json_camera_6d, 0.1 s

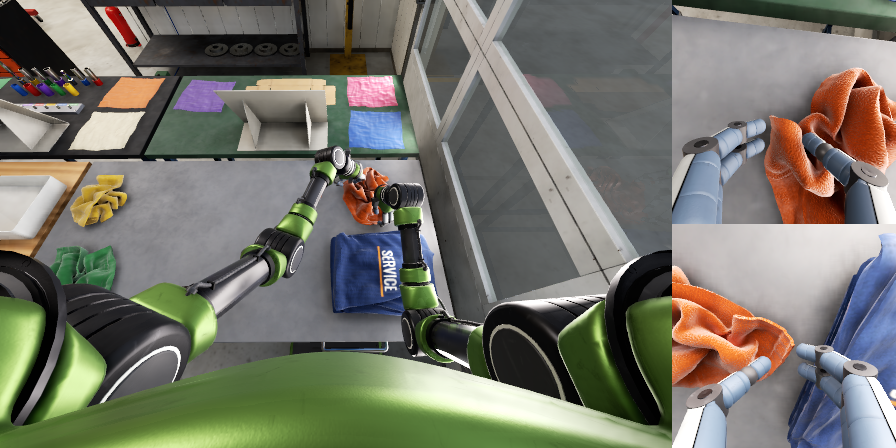R 162 -29 876, 0 46 89, 42 81 -42, 27, tips 0 -23 145, 12 22 146, -12 22 146. L 51 -175 964, 0 14 99, 100 -2 1, 40, tips 0 29 145, 12 -28 146, -12 -28 146. Base. Head 0 62. Camera 1634, 0 -47 -88
{"right": {"position": [0.162, -0.029, 0.876], "rotation": [0.910, -0.367, 0.194, 0.415, 0.806, -0.423], "gripper": 0.027, "thumb": [0.000, -0.023, 0.145], "index": [0.012, 0.022, 0.146], "middle": [-0.012, 0.022, 0.146]}, "left": {"position": [0.051, -0.175, 0.964], "rotation": [-0.018, -0.991, 0.136, 1.000, -0.017, 0.006], "gripper": 0.040, "thumb": [0.000, 0.029, 0.145], "index": [0.012, -0.028, 0.146], "middle": [-0.012, -0.028, 0.146]}, "base": [0.000, 0.000, 0.000], "head": [0.000, 1.083]}

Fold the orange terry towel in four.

{"right": {"position": [0.163, -0.017, 0.901], "rotation": [0.922, -0.342, 0.181, 0.387, 0.816, -0.428], "gripper": 0.030, "thumb": [0.000, -0.024, 0.146], "index": [0.012, 0.023, 0.147], "middle": [-0.012, 0.023, 0.147]}, "left": {"position": [0.051, -0.166, 0.987], "rotation": [-0.004, -0.991, 0.137, 1.000, -0.004, -0.002], "gripper": 0.039, "thumb": [0.000, 0.029, 0.146], "index": [0.012, -0.028, 0.147], "middle": [-0.012, -0.028, 0.147]}, "base": [0.000, 0.000, 0.000], "head": [0.002, 1.083]}
